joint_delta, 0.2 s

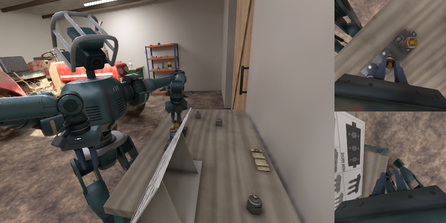R joints 124 52 -109 131 -69 83 -70, 323 -177 172, 0 0 -100, -57 -82 0, 25. L joints 119 85 -116 140 -78 103 29, 237 326 117, -23 10 -97, 44 90 -1, 21. Torso joints 375. Base. Camera 827 -284 495, -68 64 -35, 70 70 -9

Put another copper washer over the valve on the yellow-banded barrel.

L500500500500500500500512
